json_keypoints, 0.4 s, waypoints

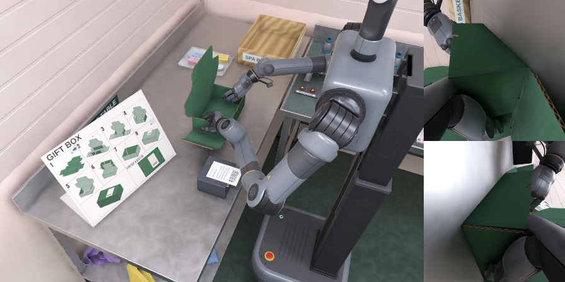R 518 -265 29, 72 -6 -69, 7 100 -2, 6, tips 15 33 123, 24 54 124, 6 57 123, -14 59 120. L 545 -48 32, 80 3 -60, -3 100 0, 0, tips 15 -37 124, 24 -55 125, 6 -53 125, -13 -52 122. Base. Camera 125 924 1099, 25 -63 -74, -93 -37 0
{"right": {"points": [431.7, -258.1, 111.8, 517.3, -278.4, 29.2, 519.1, -252.5, 28.7], "thumb": [14.8, 33.1, 123.5], "index": [24.2, 54.3, 123.8], "middle": [5.6, 56.9, 123.2], "ring": [-13.7, 58.9, 120.0]}, "left": {"points": [448.6, -51.2, 103.7, 544.3, -37.7, 31.9, 545.0, -57.9, 31.9], "thumb": [15.2, -37.4, 123.6], "index": [24.2, -54.5, 124.6], "middle": [5.6, -53.4, 125.2], "ring": [-13.0, -52.3, 121.8]}, "base": [0.0, 0.0, 0.000]}

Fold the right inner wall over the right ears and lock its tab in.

{"right": {"points": [426.8, -261.0, 103.1, 514.8, -274.4, 22.0, 515.5, -254.4, 21.8], "thumb": [17.0, 50.1, 118.0], "index": [24.3, 50.2, 122.5], "middle": [5.6, 57.3, 122.7], "ring": [-13.8, 59.1, 120.4]}, "left": {"points": [452.8, -48.9, 94.6, 548.9, -28.2, 23.9, 550.2, -60.2, 23.7], "thumb": [16.1, -29.5, 123.5], "index": [25.3, -62.0, 124.5], "middle": [5.6, -63.0, 125.1], "ring": [-14.2, -63.8, 121.6]}}
